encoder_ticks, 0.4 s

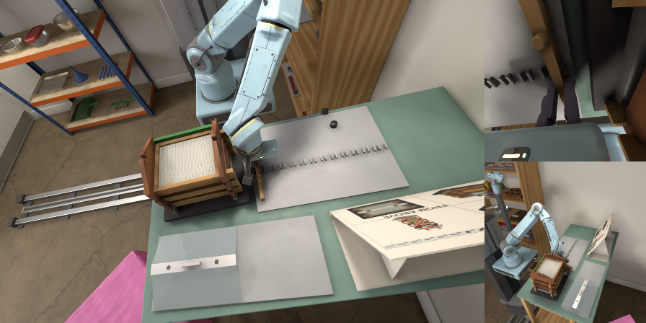R joints -57 48 -60 122 45 57 123, 470 98 30, -1 0 -100, 1 -100 0, 11. Torso joints 497. Base. Camera 821 139 650, -51 -11 -86, 11 98 -19
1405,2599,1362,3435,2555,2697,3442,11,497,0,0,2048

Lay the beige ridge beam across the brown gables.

1371,2552,1309,3419,2465,2745,3483,0,497,0,0,2048
